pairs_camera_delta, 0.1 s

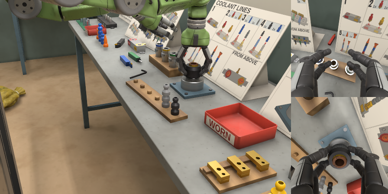R 165 -92 1069, 0 90 43, 99 5 -11, 38, tips 20 -26 145, 18 28 146, -18 28 146, -18 -27 146. L 87 -255 1214, 66 30 69, 60 34 -72, 42, tips 18 29 146, 18 -29 147, -18 -29 147, -18 29 147. Base. Camera 456, 0 -90 -43

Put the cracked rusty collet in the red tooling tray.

R: position x=+0 y=-3 z=-3 rotation rx=-0.1 ry=-4.4 rz=-2.1 grip=-15 thumb thumb_x=-1 thumb_y=+31 thumb_z=-14 index index_x=+0 index_y=-45 index_z=-24 middle middle_x=+0 middle_y=-45 middle_z=-23 ring ring_x=+0 ring_y=+45 ring_z=-24 | L: position x=-1 y=+0 z=-1 rotation rx=+0.1 ry=+0.0 rz=+0.0 grip=+1 thumb thumb_x=+0 thumb_y=+0 thumb_z=+0 index index_x=+0 index_y=+0 index_z=+0 middle middle_x=+0 middle_y=+0 middle_z=+0 ring ring_x=+0 ring_y=+0 ring_z=+0 | base forward=+0 left=+0 turn_left=+0.0
